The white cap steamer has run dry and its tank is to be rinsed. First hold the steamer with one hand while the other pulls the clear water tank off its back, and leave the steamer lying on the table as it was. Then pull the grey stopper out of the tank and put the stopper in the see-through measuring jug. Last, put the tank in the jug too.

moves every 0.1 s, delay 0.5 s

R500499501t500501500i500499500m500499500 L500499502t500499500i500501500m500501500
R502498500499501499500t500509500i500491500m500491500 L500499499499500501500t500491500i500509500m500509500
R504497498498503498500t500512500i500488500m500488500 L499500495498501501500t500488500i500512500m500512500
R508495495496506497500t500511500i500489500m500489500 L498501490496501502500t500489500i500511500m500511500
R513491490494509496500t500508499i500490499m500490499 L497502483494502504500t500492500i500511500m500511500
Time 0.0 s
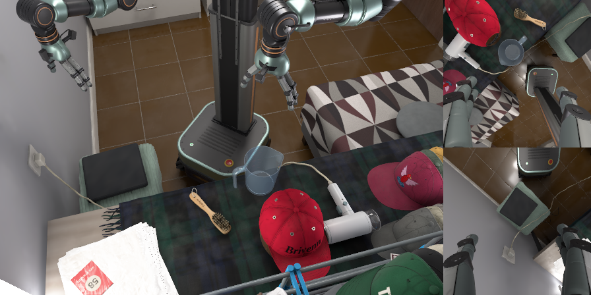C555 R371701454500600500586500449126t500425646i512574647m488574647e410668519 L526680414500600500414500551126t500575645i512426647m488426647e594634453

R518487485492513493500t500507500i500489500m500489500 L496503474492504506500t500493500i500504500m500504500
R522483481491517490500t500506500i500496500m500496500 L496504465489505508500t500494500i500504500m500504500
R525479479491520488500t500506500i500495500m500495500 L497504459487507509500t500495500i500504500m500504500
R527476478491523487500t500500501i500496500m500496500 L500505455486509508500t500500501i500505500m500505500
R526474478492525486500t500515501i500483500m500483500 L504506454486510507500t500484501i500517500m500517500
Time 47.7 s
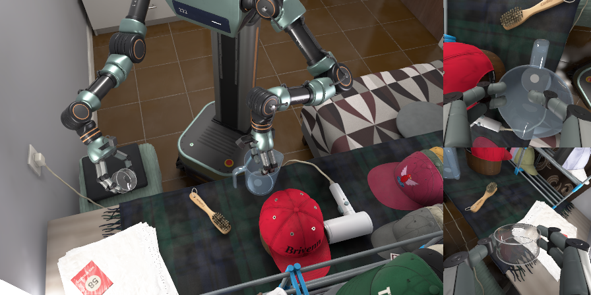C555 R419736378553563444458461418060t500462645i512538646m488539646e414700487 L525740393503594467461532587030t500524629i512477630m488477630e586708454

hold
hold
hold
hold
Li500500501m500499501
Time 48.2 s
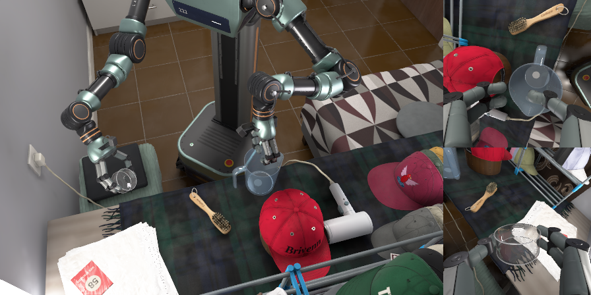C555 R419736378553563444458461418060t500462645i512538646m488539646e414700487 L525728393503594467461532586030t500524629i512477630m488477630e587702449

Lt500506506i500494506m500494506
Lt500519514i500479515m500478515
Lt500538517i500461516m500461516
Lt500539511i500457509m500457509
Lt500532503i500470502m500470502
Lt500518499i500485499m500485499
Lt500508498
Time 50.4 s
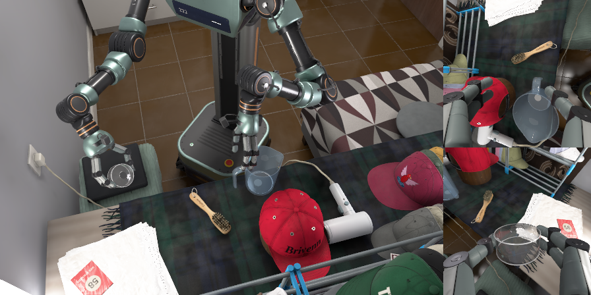C555 R418729379549569447438485423060t500462645i512538646m488539646e415697486 L506720388484587454469540586083t500554646i512454647m488454647e572715448

R504487502509511490500 L457487502497511506500t500497500i500504500m500504500
R505489502510511489500 L456488503498512505500t500483497i500514497m500514497
R505491503510511488500 L457488503498511504500t500497500i500502500m500502500
R505491503509510488500 L456487504498511504500t500499500i500498500m500497500
R504493503509510489500 L455487504497511504500
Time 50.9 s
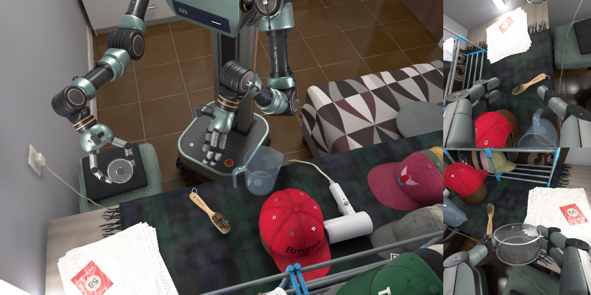C555 R420721379550571450420514441060t500462645i512538646m488539646e415693483 L480712386461579452483545588058t500540646i512465647m488465647e539727448

R503495503507508491500 L458488504497509503500
R503496503506506492500 L462489504497508503500
R502498503504504494500 L469490504497507502500
R501498502502503497500 L475492503497505502500
R501499502501501499500 L483494502498503501500
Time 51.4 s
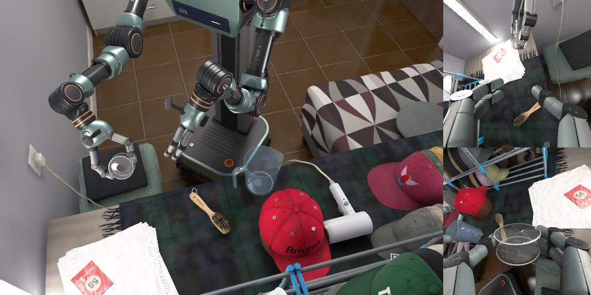C555 R422716379554569452416538461060t500462645i512538646m488539646e415690482 L457706386447574459497547588048t500534645i512469646m488469646e517727450

L490495501499502501500
R501498502500500500500 L496497502
hold
hold
hold
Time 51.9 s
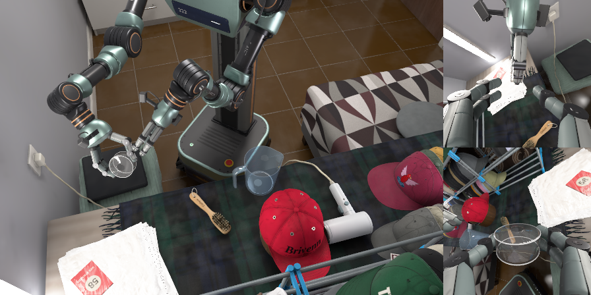C555 R423715380557568453418550473060t500462645i512538646m488539646e414689482 L439701387439570462506552585051t500535645i512467646m488466646e500722454

hold
hold
hold
L501500500
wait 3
L498501501
L496503501499500500500
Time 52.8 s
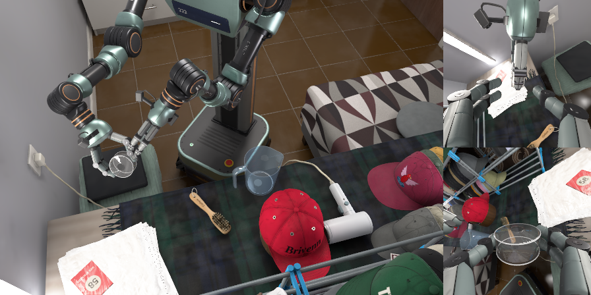C555 R423715380557568453418550473060t500462645i512538646m488539646e414689482 L437700387438569463507552585051t500535645i512467646m488466646e498721454

L492507499
L489511497499500500500
L487513496499500500500
L486514496
L489511496499500500500
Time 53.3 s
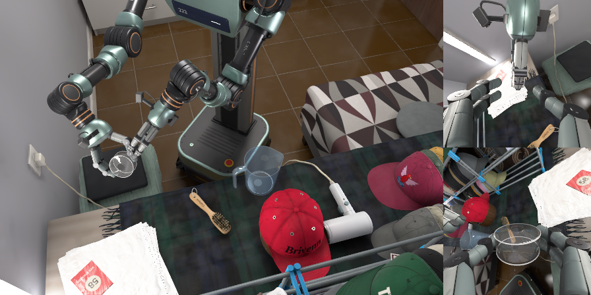C555 R423715380557568453418550473060t500462645i512538646m488539646e414689482 L437701387438569463507552585051t500535645i512467646m488466646e498721454

L491508496t500496500i500504500m500504500
L495505498t500495499i500503500m500503500
L498502499t500482496i500513498m500514498
L499500500t500496500i500503500m500503500
Lt500483496i500514497m500514497
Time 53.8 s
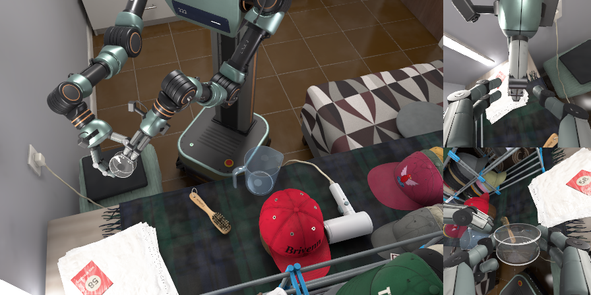C555 R423715380557568453418550473060t500462645i512538646m488539646e414689482 L431708384438569462507553584051t500535645i512467646m488466646e495722458

Lt500507502i500496501m500496501
Lt500500502i500501501m500501501
Lt500490498i500508499m500508499
Lt500472488i500522493m500522493
Lt500463478i500531487m500531487
